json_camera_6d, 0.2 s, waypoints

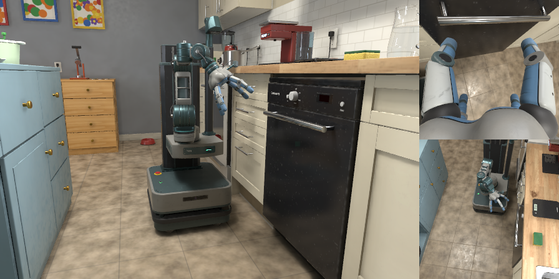R 111 -163 1247, 57 82 -3, -57 37 -73, 160, tips 0 -94 158, 93 0 158, 0 94 158, -93 0 157. Camera 869, 0 -97 -22
{"arm": {"position": [0.111, -0.163, 1.247], "rotation": [0.594, -0.434, -0.678, -0.568, 0.371, -0.735], "gripper": 0.160, "thumb": [0.000, -0.094, 0.158], "index": [0.093, 0.000, 0.158], "middle": [0.000, 0.094, 0.158], "ring": [-0.093, 0.000, 0.157]}}

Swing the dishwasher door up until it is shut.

{"done": true}
